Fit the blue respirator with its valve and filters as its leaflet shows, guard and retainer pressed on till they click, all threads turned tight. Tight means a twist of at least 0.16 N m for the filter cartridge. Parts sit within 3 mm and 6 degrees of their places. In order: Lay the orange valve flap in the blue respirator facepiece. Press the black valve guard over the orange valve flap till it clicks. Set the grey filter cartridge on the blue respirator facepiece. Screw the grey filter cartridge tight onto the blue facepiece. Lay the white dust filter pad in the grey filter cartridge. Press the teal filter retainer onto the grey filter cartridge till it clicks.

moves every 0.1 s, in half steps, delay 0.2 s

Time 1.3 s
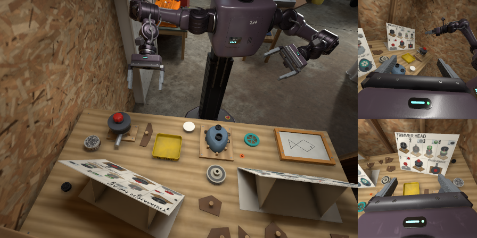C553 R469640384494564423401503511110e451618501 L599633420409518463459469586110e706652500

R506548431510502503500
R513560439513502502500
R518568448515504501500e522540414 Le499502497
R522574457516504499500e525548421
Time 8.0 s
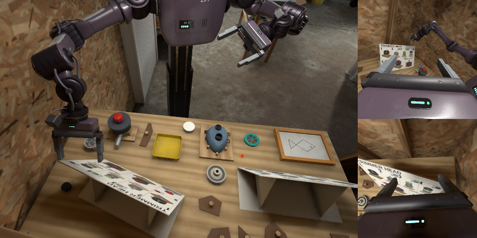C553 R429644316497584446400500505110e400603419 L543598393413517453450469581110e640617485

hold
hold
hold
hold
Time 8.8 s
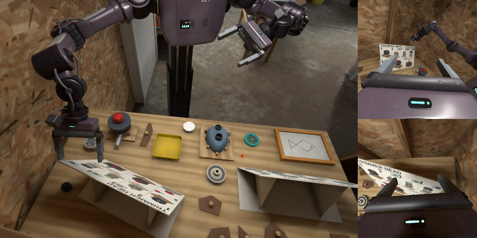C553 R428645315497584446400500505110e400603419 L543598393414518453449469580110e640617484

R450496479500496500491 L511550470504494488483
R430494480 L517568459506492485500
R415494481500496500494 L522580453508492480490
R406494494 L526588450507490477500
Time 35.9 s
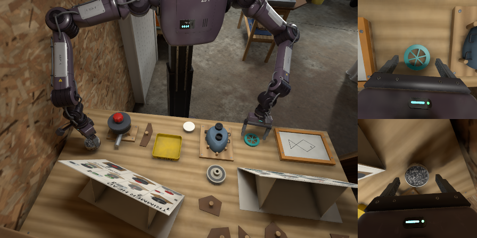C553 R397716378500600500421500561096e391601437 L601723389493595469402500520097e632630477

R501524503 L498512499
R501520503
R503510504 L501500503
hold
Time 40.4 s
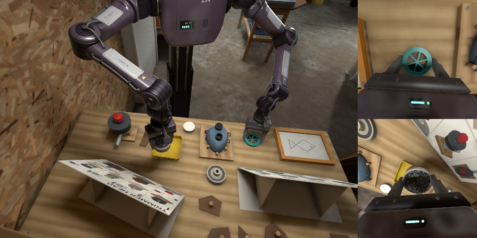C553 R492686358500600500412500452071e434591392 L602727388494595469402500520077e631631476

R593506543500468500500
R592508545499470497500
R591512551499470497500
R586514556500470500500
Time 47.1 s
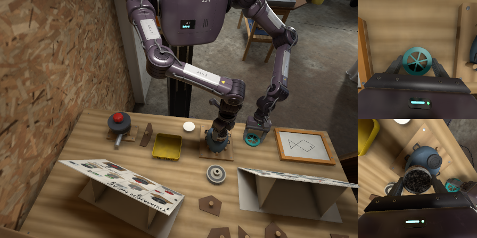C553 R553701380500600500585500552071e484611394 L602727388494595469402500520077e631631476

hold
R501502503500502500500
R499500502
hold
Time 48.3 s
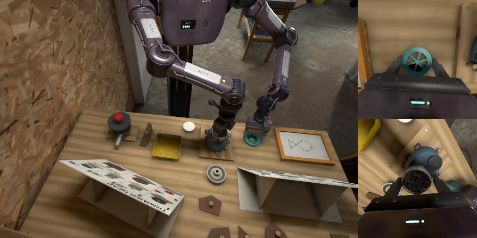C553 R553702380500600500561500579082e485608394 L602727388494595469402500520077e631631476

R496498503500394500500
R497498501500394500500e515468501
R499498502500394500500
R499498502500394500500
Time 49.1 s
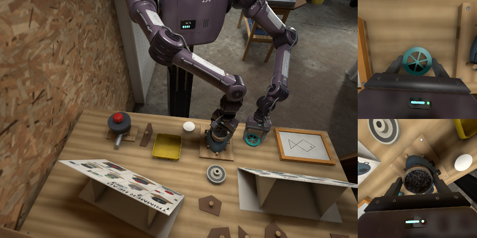C553 R553702380499600500412499547082e491593394 L602727388494595469402500520077e631631476

R497498501501396498500e498508499
R495500502498394499500e503502499
R497500501498394499500e504502502
R499498502500394500500e505502503
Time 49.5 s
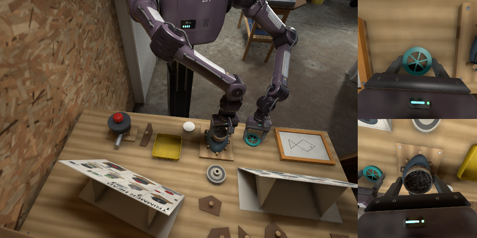C553 R553702380500600500405500469082e491591394 L602727388494595469402500520077e631631476

R498498504500394500500e504506500
R498498504500394500500e506504501
R497500501500394500500e503504504
R497498501500394500500e505502503
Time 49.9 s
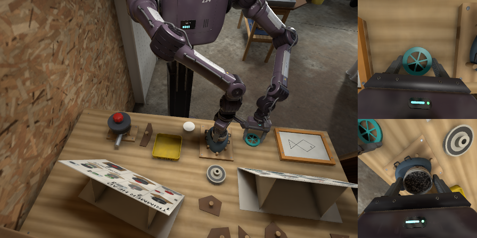C553 R553702381500600500458500409082e491592394 L602727388494595469402500520077e631631476

R497498501500394500500e505500503
R499498502501394498500e501500503
R496500503500394500500e502508501
R495500502500396500500
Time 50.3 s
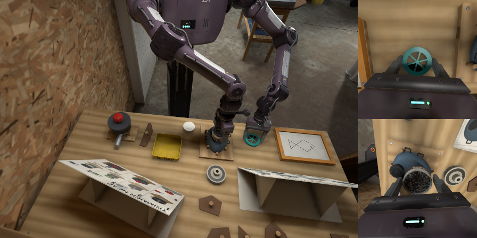C553 R553702380500600500537500407082e492591394 L602727388494595469402500520077e631631476

R497498501500402500500
R499496502500438500500
hold
R496500503500498500500
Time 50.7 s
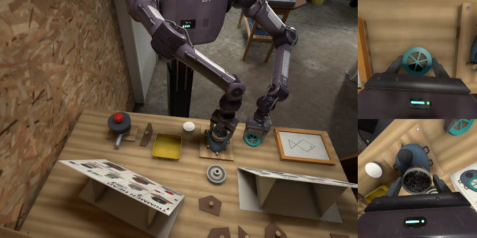C553 R553702380500600500590500457082e493588395 L602727388494595469402500520077e631631476

R497500501500500500486
hold
R497498501
hold
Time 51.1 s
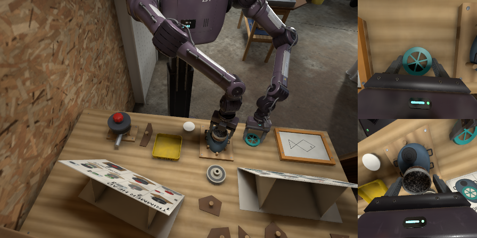C553 R553702380500600500592500460076e494588395 L602727388494595469402500520077e631631476

hold
hold
R496498503498546499496
R499498502498592499500
R497498501500604500500
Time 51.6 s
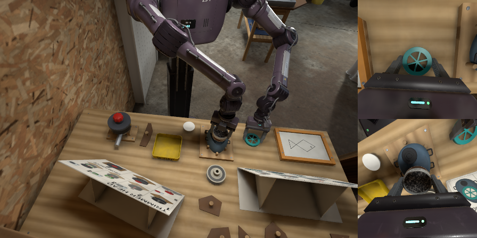C553 R553702380500600500585500447071e493589394 L602727388494595469402500520077e631631476

R497500501501606498500
R499500502501606498500
R498498504500606500500
R498498504500606500500
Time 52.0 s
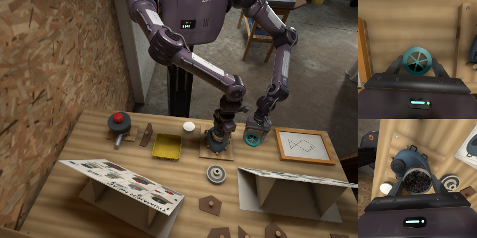C553 R553702380500600500520500402071e489597393 L602727388494595469402500520077e631631476

R498500504501606498500
R498500504501606498500
R497500505500604500500
R497500505500606500500
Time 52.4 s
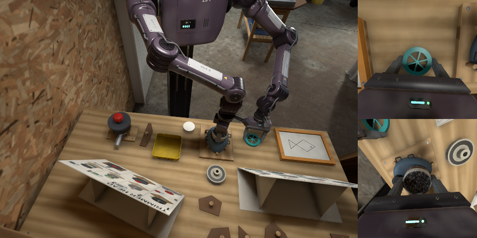C553 R553702380500600499443500418071e486604393 L602727388494595469402500520077e631631476

R497500505501606498500
R499500506503604499500
R499500506503606499500e506514505
R499500506501606498500e506502501
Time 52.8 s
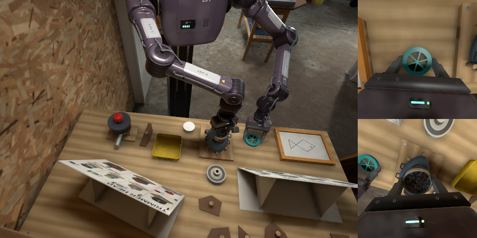C553 R553702380500600499403500475071e485608394 L602727388494595469402500520077e631631476

R500500504501606498500e508502502
R500500504501606498500e508502502
R502500505501606498500e505504503
R502500505501604498500e508500502
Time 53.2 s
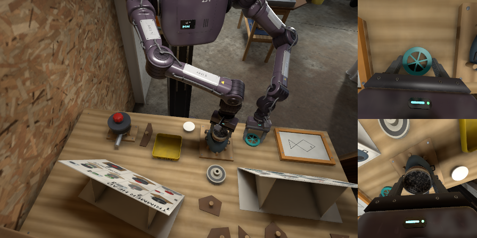C553 R553702380500600499416500554071e484610394 L602727388494595469402500520077e631631476

R502500505501606498500e508500502
R502500505501606498500e505502503
R502500505501606498500e505500503
R502500505501606498500e505502503
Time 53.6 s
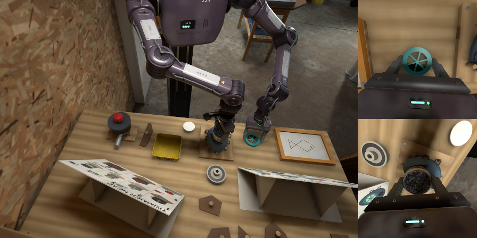C553 R553702380499600499481501598071e485610394 L602727388494595469402500520077e631631476

R502500505501604498500e506500501
R503498504501604498500e504502502
R503498504501606498500e501502503
R500498504501606498500
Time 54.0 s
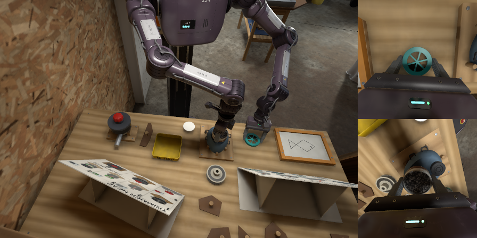C553 R553702380499600500566501575071e485611394 L602727388494595469402500520077e631632476

R500498504501598498511
R500498504501562498500
hold
hold
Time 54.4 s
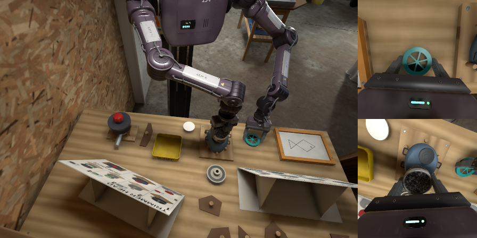C553 R553703380499600500598501518071e485614396 L602727388494595469402500520077e631631476

hold
R497500501501500498500
R496500500501492498500
R496498500500454500500e506482496
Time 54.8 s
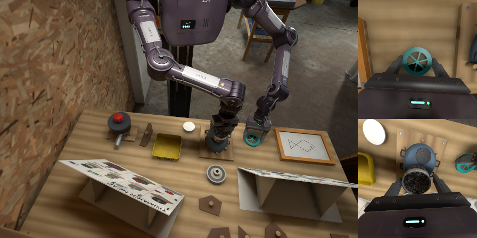C553 R553702381500600500599500517082e484614395 L602727388494595469402500520077e631631476

R497498501500416500500
R499498502500398500500
R498498504498394499500
R497498501498394499500e512468495
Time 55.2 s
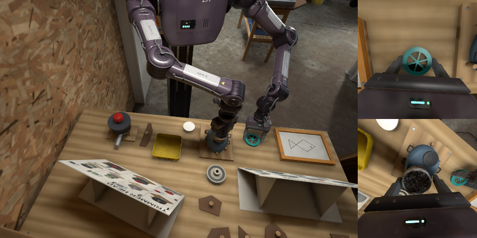C553 R553703380500600501576500565082e485610394 L602727388494595469402500520077e631631476

R496498500500394500500
R497498501500394500500
R498498504500394500500
R499498502500394500500
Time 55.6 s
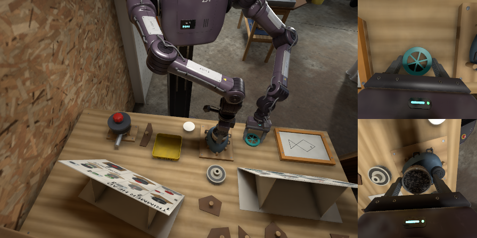C553 R553703380500600500504500600082e487603393 L602727388494595469402500520077e631631476

R497498501500394500500
R496498503500394500500e514468503
R496498503500396500500
R497498501500394500500
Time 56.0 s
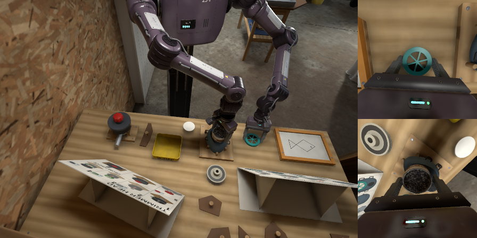C553 R553703381500600500430500572082e489597393 L602727388494595469402500520077e631631476

R497498501500394500500
R497498501498394499500e508492502
R499498502500394500500e503502504
R497500501500394500500e504506502
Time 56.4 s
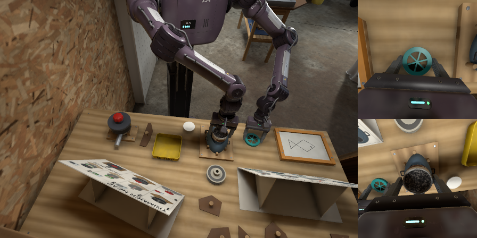C553 R553702380500600500400500498082e492592394 L602727388494595469402500520077e631631476

R497498501501394498500e503504499
R496498503501396498500e500502500
R496500503500394500500e505504503
R497498501498394499500e502504501
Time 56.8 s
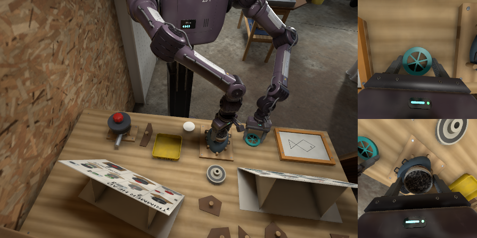C553 R553703380500600500432500426082e491592394 L602727388494595469402500520077e631631476

R499498502498394499500e504500502
R496498503500394500500e504502502
R496498503500394500500e506500501
R497500501500394500500e504508502
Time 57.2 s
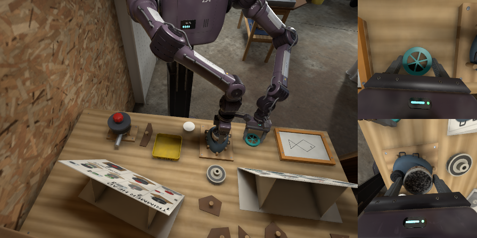C553 R553702380500600500507500400082e491592394 L602727388494595469402500520077e631631476

R497498501500394500500e504506502
R496500503500396500500e507496504
R498498504500402500500
R497498501500438500500
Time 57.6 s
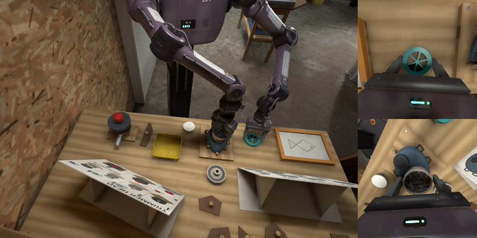C553 R553703380500600500577500437082e492591394 L602727388494595469402500520077e631631476

hold
hold
R496498503500502500486
hold
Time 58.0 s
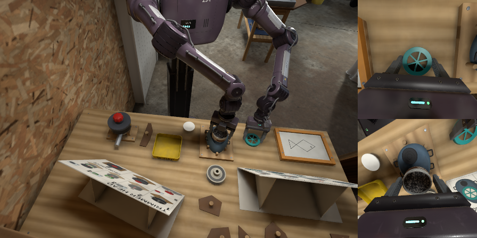C553 R553703380500600500592500460082e493589394 L602727388494595469402500520077e631631476

R497498501500500500500
hold
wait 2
R499500502500542500496
R499500502500584500500
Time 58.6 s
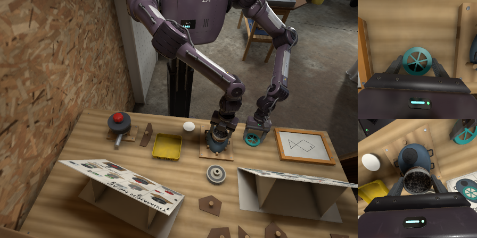C553 R553702380500600500592500460072e493589394 L602727388494595469402500520077e631631476

R496500503500596500500
R496500503500596500500
R496500503500598500500
R496500503501598498500
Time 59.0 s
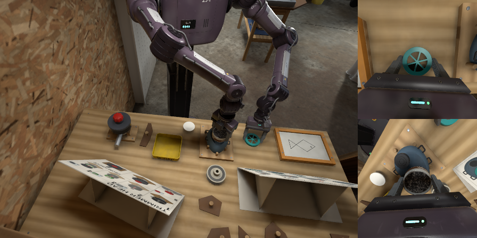C553 R553702380500600500554500416072e490595393 L602727388494595469402500520077e631631476

R495500504501598498500
R495500504500598500500
R497500505502598501500
R497500505503596499500
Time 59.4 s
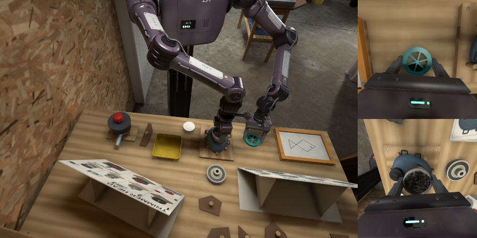C553 R553702380500600499481499402072e487602393 L602727388494595469402500520077e631631476

R497500505501596498500
R497502505501596498500
R499502506501584498500
R499502506500570500500
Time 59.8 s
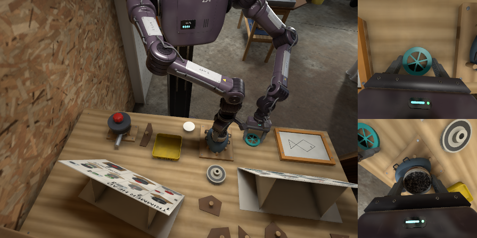C553 R553702380500600499420500441072e485608394 L602727388494595469402500520077e631631476

R499502506502560501500
R501502507501552498500
R501502507500546500500e505498503
R501502507500540500500
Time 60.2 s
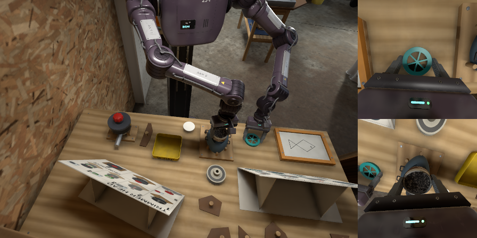C553 R553703380500600500401500489072e484611395 L602727388494595469402500520077e631631476

R501502507501534498500
R501500507501528498500
R501500507500522500500
R501500503500516500500
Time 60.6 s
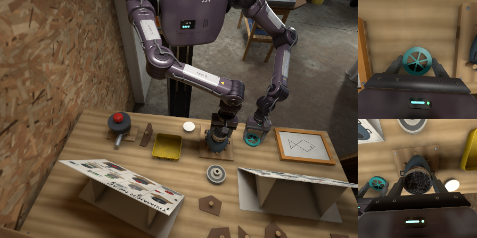C553 R553703380500600500402500517072e484611394 L602727388494595469402500520077e631631476

hold
R502500505501504498500
hold
hold
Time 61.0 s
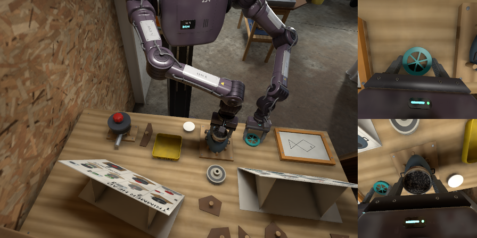C553 R553703380499600499403500526071e484612395 L602727388494595469402500520077e631631476

R497498501500500500500
hold
hold
hold
R497498501500500500515
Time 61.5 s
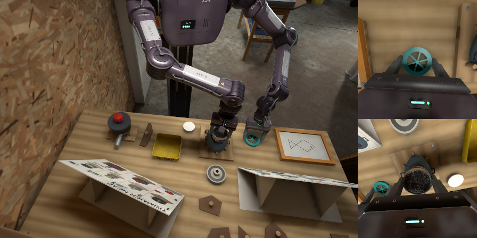C553 R553703380499600500403500526071e484612395 L602727388494595469402500520077e631632476

hold
hold
hold
hold
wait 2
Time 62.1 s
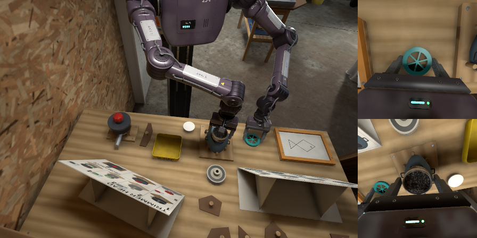C553 R553703380499600500403499526086e484612395 L602727388494595469402500520077e631632476

hold
hold
hold
R497500505
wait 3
R499492502
R501482503e504484497
R500472504499500497500e500474491
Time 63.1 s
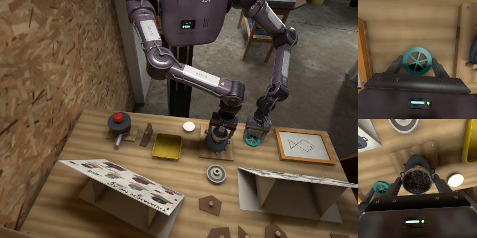C553 R553703380499600500403499526086e484612395 L602727388494595469402500520077e631631476

R498466504498498499500e498464490
R494460504498492499500e499458488
R491458504496486498500e493456487
R484464510493482496500e480456485
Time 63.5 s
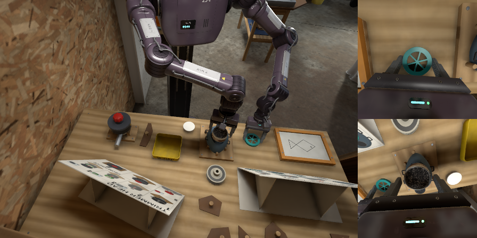C553 R553698381500600499403500526086e484607393 L602727388494595469402500520077e631632476

R474472516490476497500
R462484526488472496500
R452498536488468496500
R440512546487468498500
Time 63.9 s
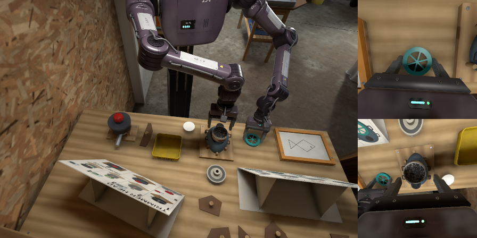C553 R550690383502600494401503512086e479597390 L602727388494595469402500520077e631632476

R435522552487468498500
R430536556487468500500
R430546558487470500500
R436554555487472500500
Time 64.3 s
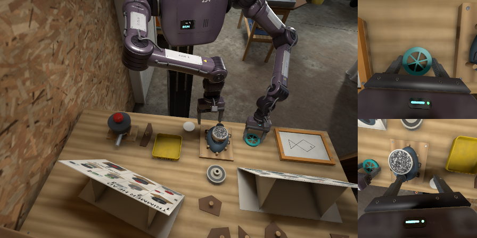C553 R538692392507599485401505487086e466597388 L602727388494595469402500520077e631632476

R443558549488474501500
R452552541491478500500
R461542532491484500500
R473530522493488501500
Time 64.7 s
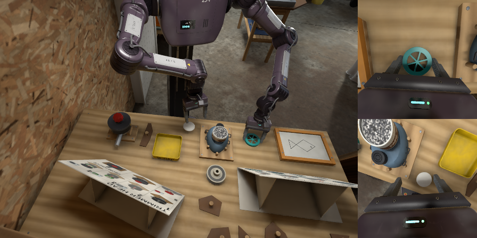C553 R523705405511597477407502463086e456604389 L602727388494595469402500520077e631632476

R483520516496492500500
R491510509
hold
R497500501
